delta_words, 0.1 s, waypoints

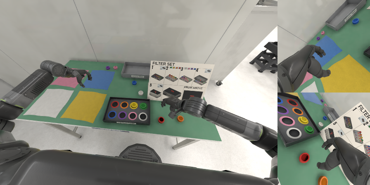R 186 549 284, 0 100 0, -43 0 90, 58, tips 15 10 124, 24 83 125, 6 83 125, -10 40 65, -21 39 60. L -377 483 468, 1 100 0, -27 0 -96, 58, tips 15 -10 125, 24 -83 125, 7 -84 125, -10 -40 66, -21 -39 59. Base. Head 6 52. Camera 633, 0 79 61, 100 0 0

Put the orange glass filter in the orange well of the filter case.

R right 65 down 1 near 21 cw 6 close 1t500500500i500500500m500500500r500500500l500500500 L right 0 tipaway 0 open 1t500500500i500500500m500500500r500501499l500500499 B500500500 E501500
